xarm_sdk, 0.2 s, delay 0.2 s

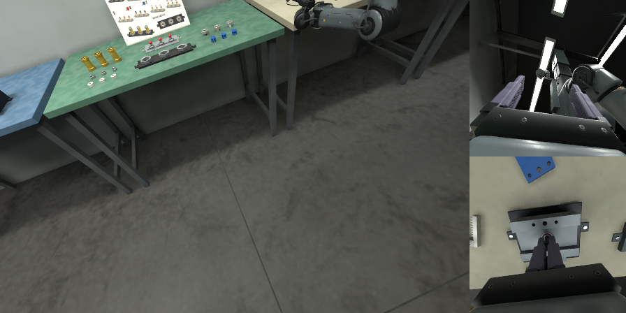R 557 -319 915, 0 0 -100, 7 -100 0, 8. L 227 291 1115, -5 -21 98, -100 8 -4, 90. Base. Camera -649 905 1301, 61 -7 -79, -33 -93 -17
right.set_servo_cartesian([556.7, -319.2, 914.9, 179.7, -0.2, 3.9])
right.set_gripper_position(76)
left.set_servo_cartesian([226.9, 290.5, 1114.6, -2.1, -12.4, 86.0])
left.set_gripper_position(814)
base.move(0.0, 0.0, 0.0)

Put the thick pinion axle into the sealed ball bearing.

right.set_servo_cartesian([556.3, -318.1, 911.0, 179.7, -0.2, 0.9])
right.set_gripper_position(4)
